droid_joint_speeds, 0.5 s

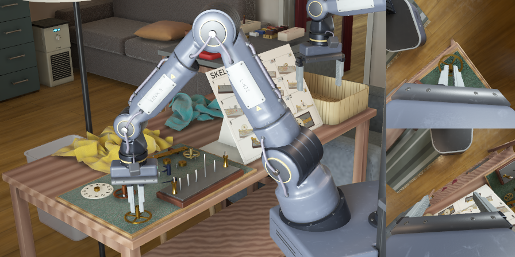R joints -34 26 -5 87 -16 77 35, 444 -42 1048, 0 0 -100, 0 100 0, 110. L joints 30 13 -34 109 -2 42 -75, 242 545 864, 1 0 -100, 25 97 0, 10. Torso joints 471. Base. Camera -1151 777 1632, 89 -25 -37, -28 -96 -4

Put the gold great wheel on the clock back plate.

[0.00, 0.00, 0.00, 0.00, 0.00, 0.00, 0.00, 0.00, -0.46, -0.41, 0.19, -0.03, -0.45, 0.52, 0.61, 1.00, 0.000, 0.000, 0.000, 0.000]
